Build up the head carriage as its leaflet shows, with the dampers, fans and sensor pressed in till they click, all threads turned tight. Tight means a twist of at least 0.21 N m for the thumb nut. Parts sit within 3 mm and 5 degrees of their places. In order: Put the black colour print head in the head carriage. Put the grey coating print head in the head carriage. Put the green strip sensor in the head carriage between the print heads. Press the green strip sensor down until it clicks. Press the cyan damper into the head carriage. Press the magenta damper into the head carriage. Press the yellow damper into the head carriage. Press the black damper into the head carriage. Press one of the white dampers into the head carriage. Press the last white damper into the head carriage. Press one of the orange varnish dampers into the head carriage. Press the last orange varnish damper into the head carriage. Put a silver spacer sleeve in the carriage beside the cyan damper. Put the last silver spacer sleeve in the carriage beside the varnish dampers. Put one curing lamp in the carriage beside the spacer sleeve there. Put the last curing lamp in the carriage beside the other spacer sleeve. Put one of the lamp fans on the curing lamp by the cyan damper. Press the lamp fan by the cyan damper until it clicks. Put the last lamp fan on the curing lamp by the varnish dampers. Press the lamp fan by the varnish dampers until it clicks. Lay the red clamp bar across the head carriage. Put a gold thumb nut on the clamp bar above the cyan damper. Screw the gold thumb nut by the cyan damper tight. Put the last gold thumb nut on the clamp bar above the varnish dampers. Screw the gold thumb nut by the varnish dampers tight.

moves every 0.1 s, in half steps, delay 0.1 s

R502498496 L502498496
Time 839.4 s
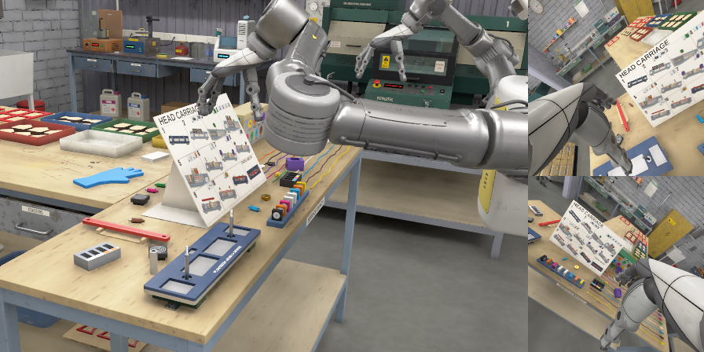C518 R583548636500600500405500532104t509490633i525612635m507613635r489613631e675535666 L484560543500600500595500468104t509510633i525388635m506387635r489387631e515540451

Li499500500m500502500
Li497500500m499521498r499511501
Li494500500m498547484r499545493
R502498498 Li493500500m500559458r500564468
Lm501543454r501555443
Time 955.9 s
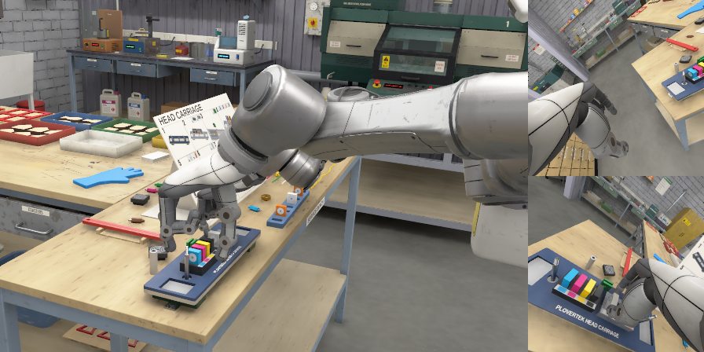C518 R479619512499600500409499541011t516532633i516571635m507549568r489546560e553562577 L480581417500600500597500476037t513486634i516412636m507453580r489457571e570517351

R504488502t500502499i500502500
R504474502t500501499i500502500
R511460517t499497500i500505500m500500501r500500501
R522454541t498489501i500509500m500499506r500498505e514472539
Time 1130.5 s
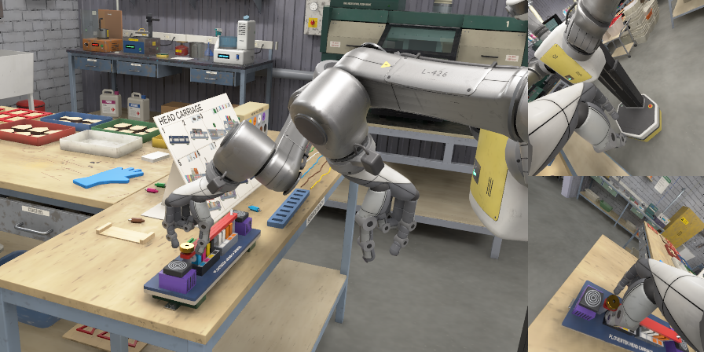C518 R468612483500600501406499535022t514524634i516577636m507547580r489543571e539544550 L546583427500600500414500449017t515473634i516426635m507453580r489457571e591524368

R504496502498444500500
R504496502498454498500
R502498502498466500500
R502498502498480500500
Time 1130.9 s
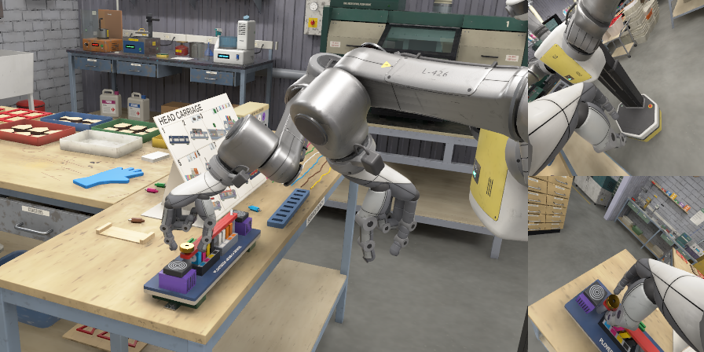C518 R468612483500600500400500502022t514524634i516577636m507547580r489543571e537543561 L546583427500600500414500449017t515473634i516426635m507453580r489457571e591524368

hold
hold
R502496502500500500500
hold
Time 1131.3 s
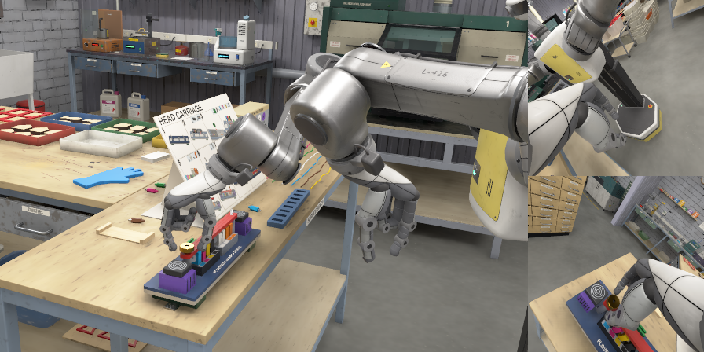C518 R468612483500600500400500498022t514524634i516577636m507547580r489543571e537543562 L546583427500600500414500449017t515473634i516426635m507453580r489457571e591524368

R502498502
Rt500503500i500495500
Rt501505500i500494500
Ri500494500
Rt500504500i500494500
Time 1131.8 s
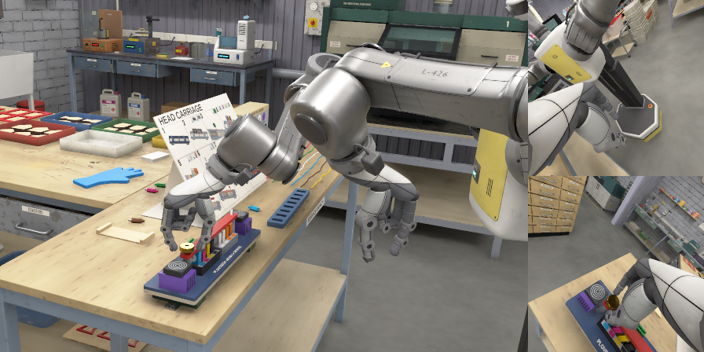C518 R468612483500600500400500498017t515527634i516573636m507547580r489543571e537543562 L546583427500600500414500449017t515473634i516426635m507453580r489457571e591524368

Rt500504500i500494500
Ri501494500
Rt500501500i500498499
Rt501516495i503481493m500500499r500500499
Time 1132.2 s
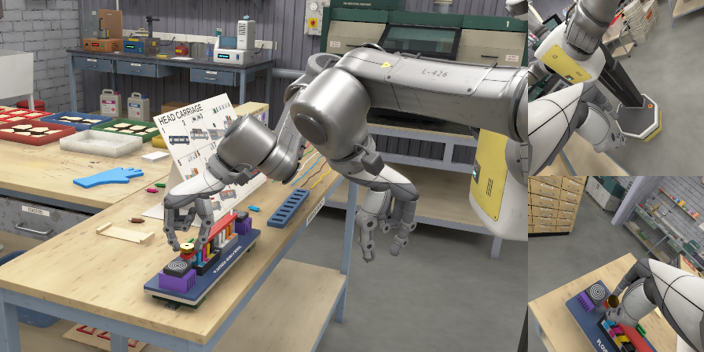C518 R468612483500600500400500498011t515531634i516568636m507547580r489543571e537543562 L546583427500600500414500449017t515473634i516426635m507453580r489457571e591524368

Rt503533487i506466484m500500496r500500497
Rt506544478i510455475
Rt505543478r500500497
Rt506543478m500500497r500500497
Rt505542479m500500497r500500497
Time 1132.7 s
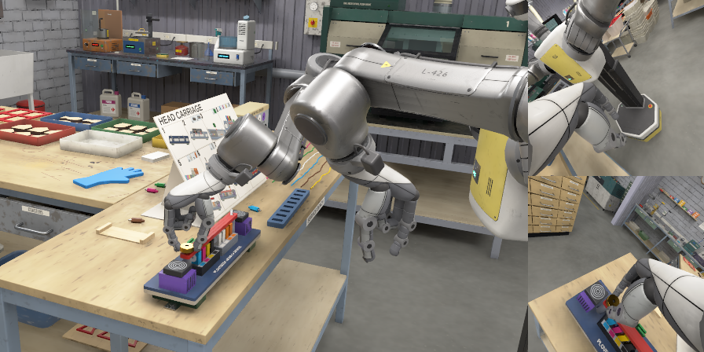C518 R468612483500600500400500498008t516533633i516568635m507548576r489543567e537543562 L546583427500600500414500449017t515473634i516426635m507453580r489457571e591524368

Rt505542479m500500497r500500497
Rt505542479m500500497r500501497
Rt505542479m500500497r500501497
Rt505542479m500500497r500501497
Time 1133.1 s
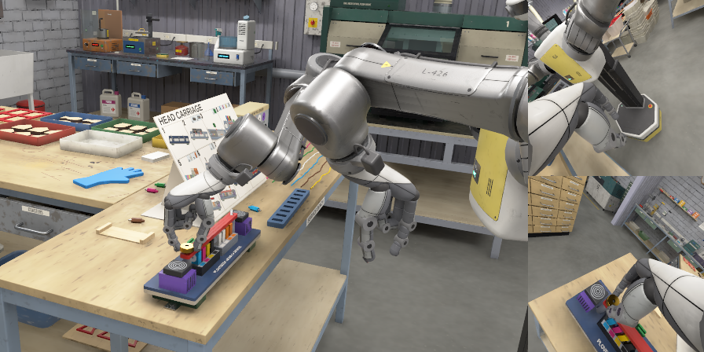C518 R468612483500600500400500498009t516533634i516568635m507548572r489544563e537543562 L546583427500600500414500449017t515473634i516426635m507453580r489457571e591524368

Rt505542479m500500497r500501498
Rt505542479m500500497r500501498
Rt505542479m500501498r500501499
Rt505542479r500502499
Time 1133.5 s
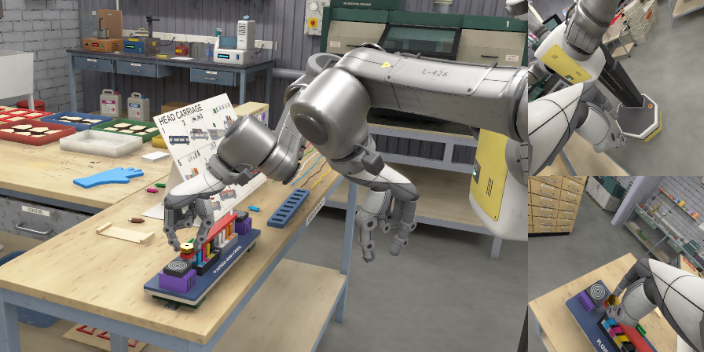C518 R468612483500600500400500498009t516533634i516568635m507548568r489545561e537543562 L546583427500600500414500449017t515473634i516426635m507453580r489457571e591524368

R502496502500510500500t505542479m500501499
R502496502500526500500t505542479
R502496502500538500500t505542479e506500454
R502496502500544500500t505542479i509456475
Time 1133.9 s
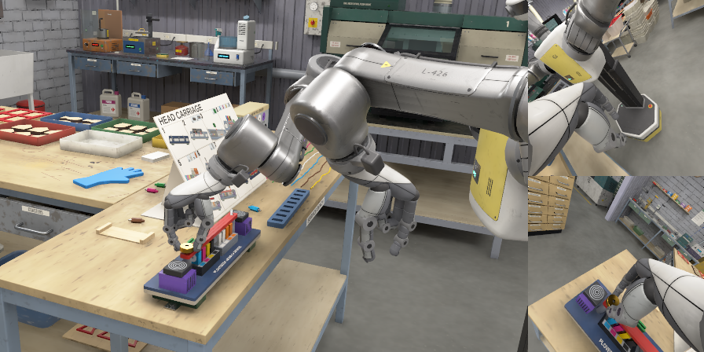C518 R468612483500600500401500513010t516532634i517568635m507549567r489547560e537543558 L546583427500600500414500449017t515473634i516426635m507453580r489457571e591524368

R504498502500536500500t505543478
Rt505543478
R502496502500508500500t505543478
Rt505542478
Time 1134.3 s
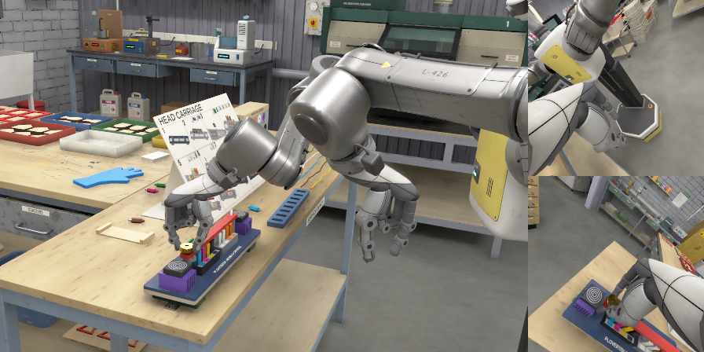C518 R468612483500600500404500528009t516533634i518568635m507549567r489547560e538543553 L546583427500600500414500449017t515473634i516426635m507453580r489457571e591524368

Rt506543478
R502498500500510500500t506543478
R502498500500528500500t506543478
R502498500500540500500t506543478
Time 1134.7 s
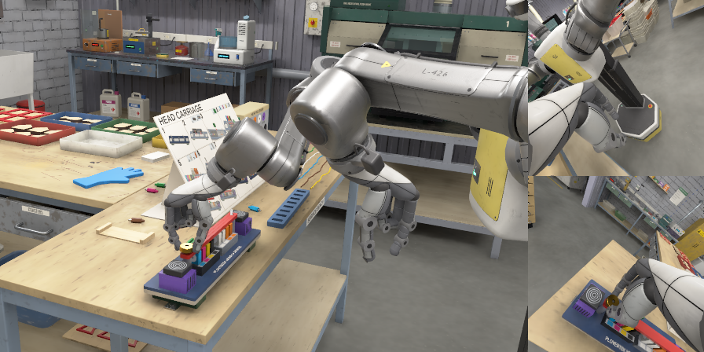C518 R468612483500600500407500536010t516532634i518567635m507549567r489547560e539544551 L546583427500600500414500449017t515473634i516426635m507453580r489457571e591524368

R502498500500546500500t506543478
R502496500502538502500t506543478
Rt506543478
R502498502500508500500t506543478
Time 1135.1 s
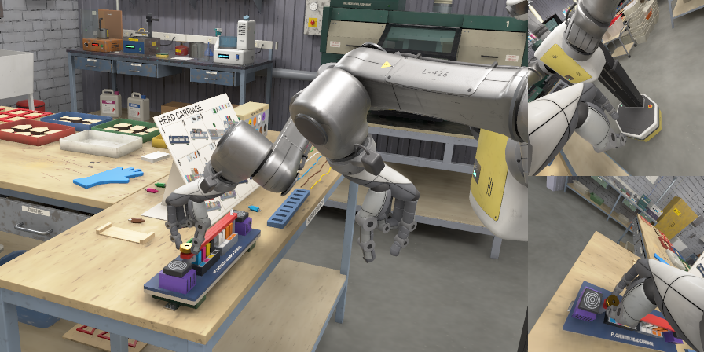C518 R468612483500600500417500556010t516532634i518567635m507549567r489547560e541546543 L546583427500600500414500449017t515473634i516426635m507453580r489457571e591524368

Rt506544478
Rt506544478
Rt503524492i503476491
Rt500500499i500499500
Rt500499500i499501500
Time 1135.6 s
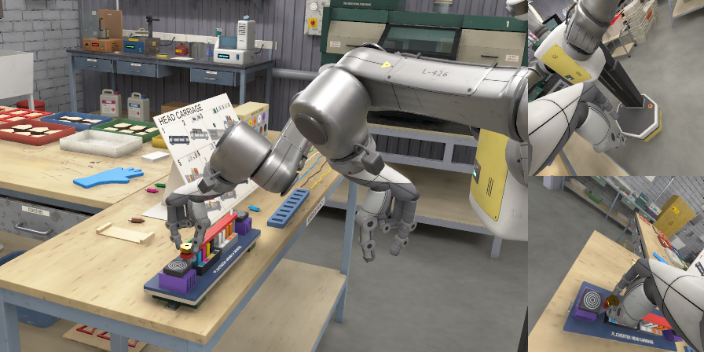C518 R468612483500600500417500556010t515531634i521567636m507549567r489547560e541547543 L546583427500600500414500449017t515473634i516426635m507453580r489457571e591524368

R502498500i498501500
Rt500501500i499501500
Rt500501500
Rt500497499i500505499m500500501
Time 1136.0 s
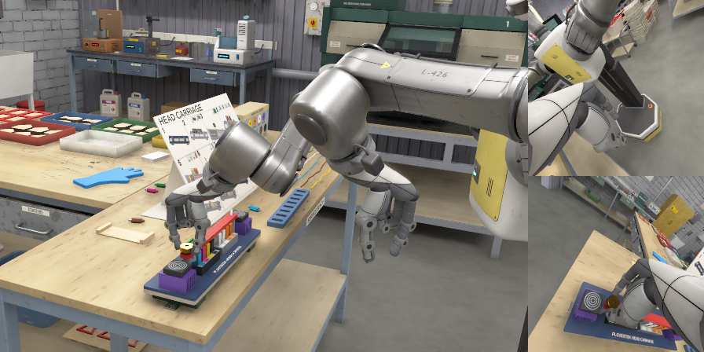C518 R468612483500600500418500557015t515529634i519570636m507549567r489547560e541547542 L546583427500600500414500449017t515473634i516426635m507453580r489457571e591524368

Rt499493499i499510499m500499506r500498505
Rt499493500i498510500
Rt500497500i498504500m500500506r500499506
Rt500501501i499499500m500500506r500499506
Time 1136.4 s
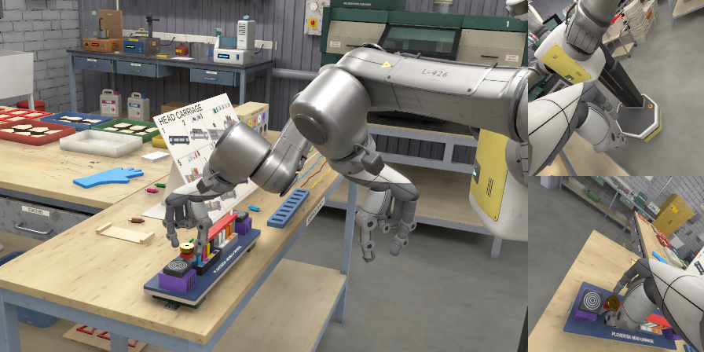C518 R468612483500600500418500557025t514522634i517580635m507548573r489545565e541547542 L546583427500600500414500449017t515473634i516426635m507453580r489457571e591524368

Rm500499506r500499505
Rr500498504
Rm500499503r500499502
R504498502500496500500
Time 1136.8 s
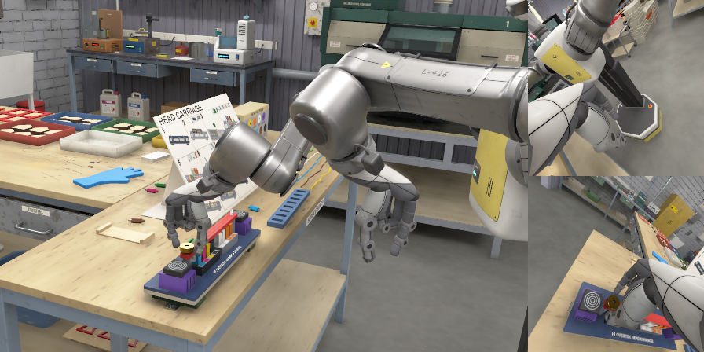C518 R468612483500600500418500557022t514524634i517577635m507547579r489543571e541547542 L546583427500600500414500449017t515473634i516426635m507453580r489457571e591524368

R504498502500488500500
R504496502500478500500e495492522
R502496504500472502500
R502498504500472500500
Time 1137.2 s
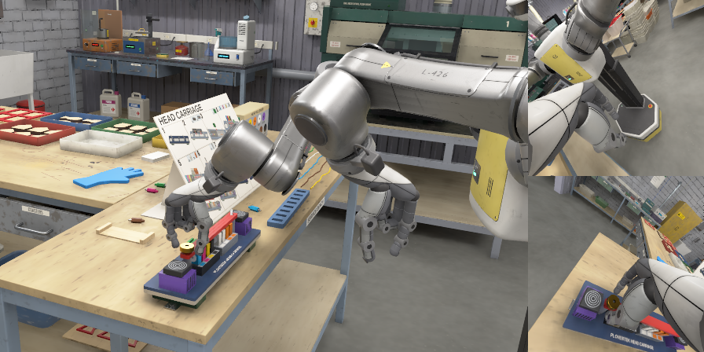C518 R468612483500600500411500545022t514524634i517577635m507547580r489543571e540545547 L546583427500600500414500449017t515473634i516426635m507453580r489457571e591524368

R504498504500478500500
R504498502498486500500
hold
hold
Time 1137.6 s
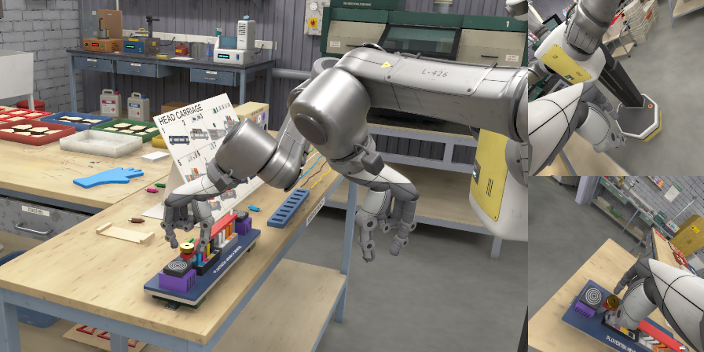C518 R468612483500600500406500535022t514524634i517577635m507547580r489543571e539544551 L546583427500600500414500449017t515473634i516426635m507453580r489457571e591524368

hold
Rt500502500
R502496502t501506500i500496500
hold
Rt501505500
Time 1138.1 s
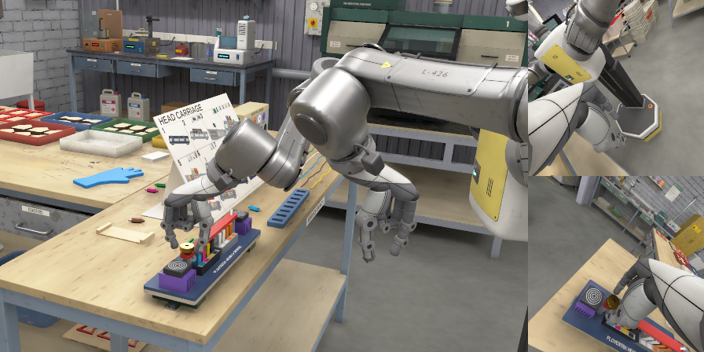C518 R468612483500600500406500535016t515529634i517575635m507547580r489543571e539544551 L546583427500600500414500449017t515473634i516426635m507453580r489457571e591524368

Rt501505500i500496500
Rt500501500i499496500
Rt500499500
Ri500496500
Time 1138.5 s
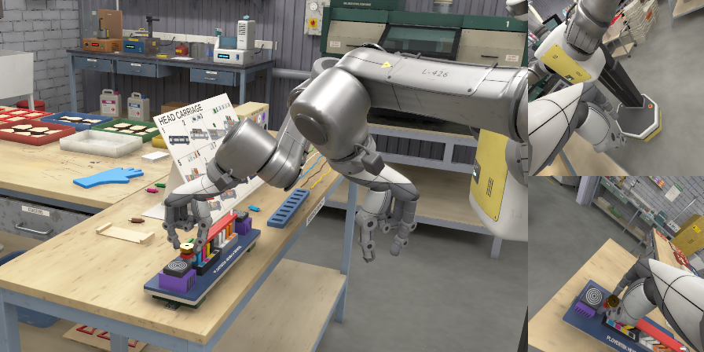C518 R468612483500600500406500535013t515530635i516571635m507547580r489543571e539544551 L546583427500600500414500449017t515473634i516426635m507453580r489457571e591524368

Ri500495500
hold
Rt502518495i503485495m500500498r500500499
Rt504535487i506469486m500500497r500500497
Rt506546477i509458475m500500496
Rt506544478i508459476m500500496r500500497
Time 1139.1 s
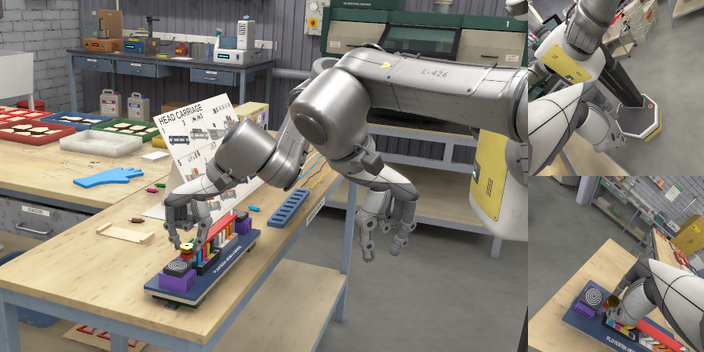C518 R468612483500600500406500535009t515532634i517567635m507547578r489543569e539544551 L546583427500600500414500449017t515473634i516426635m507453580r489457571e591524368

Rt506545477i509458476r500500497
Rt506544477m500500497r500500497
Rt506544478m500500497r500500497
R502498502500504500500t506544478m500500497r500501497
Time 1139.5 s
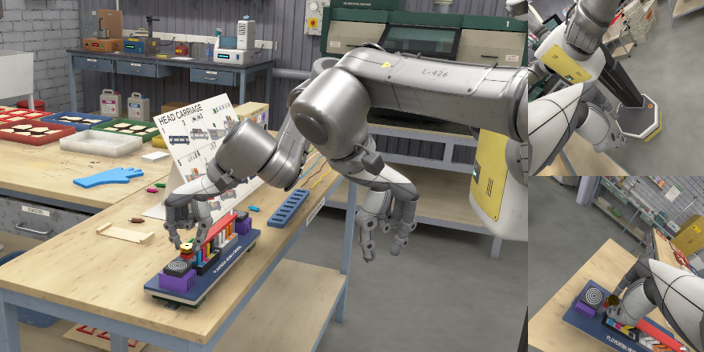C518 R468612483500600500406500535008t516533634i517568635m507547574r489543565e539544551 L546583427500600500414500449017t515473634i516426635m507453580r489457571e591524368

R502498502500518500500t506543478m500500497r500501497
R502498502500534500500t506544478m500500497r500501497
R502498500500542500500t506544478m500500497r500501498
R502498500500542500500t506544478m500501497e521516435
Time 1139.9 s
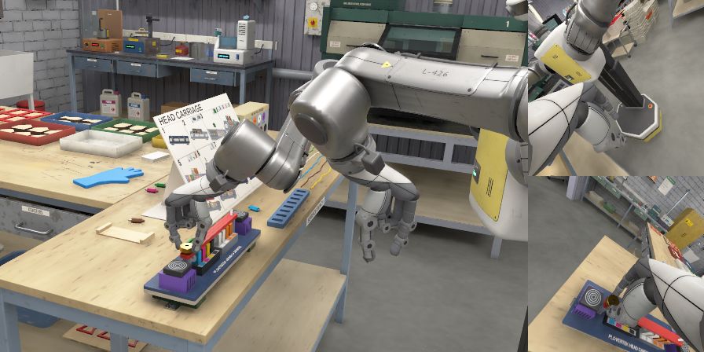C518 R468612483500600500413500549009t516532634i517568635m507547570r489545562e540546544 L546583427500600500414500449017t515473634i516426635m507453580r489457571e591524368

R504498500500528500500t506545477r500502499
Rt506545477
Rt506544477m500501499
Rt506544477
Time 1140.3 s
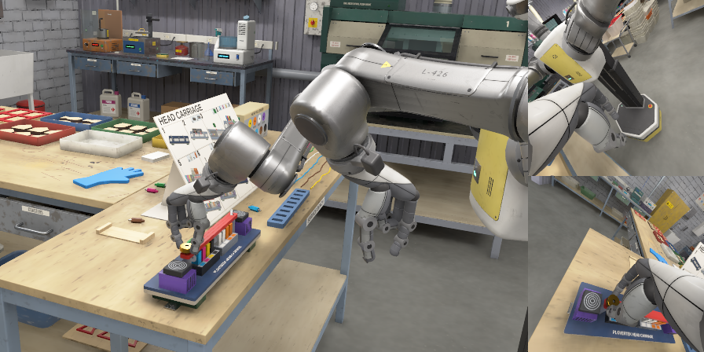C518 R468612483500600500421500562009t516532634i518568635m507548568r489547560e542547540 L546583427500600500414500449017t515473634i516426635m507453580r489457571e591524368

Rt504535485i505467484
Rt501513497i501488497
Rt500499500i500501500m500499501
hold
Ri500501500
